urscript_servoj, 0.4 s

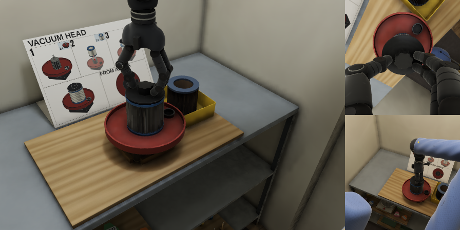R joints 130 13 -130 103 -53 32 -39, 746 -9 236, -1 0 -100, -81 -58 1, 47, tips 0 -35 177, 15 34 178, -15 34 178. Torso joints 616. Base. Camera 116 386 679, 63 -50 -59, -59 -80 5
servoj([2.2694, 0.2267, -2.2717, 1.7982, -0.9228, 0.5576, -0.6800])
rq_move(176)
set_thumb([0.000, -0.035, 0.177])
set_index([0.015, 0.034, 0.178])
set_middle([-0.015, 0.034, 0.178])
set_torso([0.616])
set_base([0.000, 0.000, 0.0000])

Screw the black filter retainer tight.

servoj([2.3368, 0.1749, -2.3763, 1.8162, -0.7835, 0.5952, -1.4262])
rq_move(175)
set_thumb([0.000, -0.036, 0.177])
set_base([0.000, 0.000, -0.0001])
